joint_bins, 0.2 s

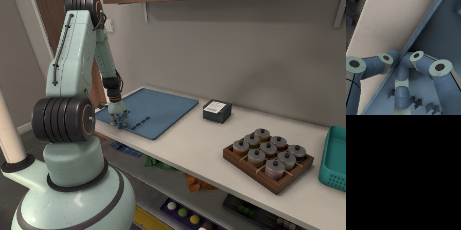R joints -27 41 110 -5 24 40, 405 219 17, 0 1 -100, 99 -14 0, 0, tips 0 -12 145, 4 0 145, -5 1 145. Torso joints 307. Base. Camera -316 -475 605, 77 41 -49, 44 -90 -6

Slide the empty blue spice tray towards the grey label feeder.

130 130 122 129 132 124 61 128 128 128 128 128 128 128 128 128 128 128 128 128
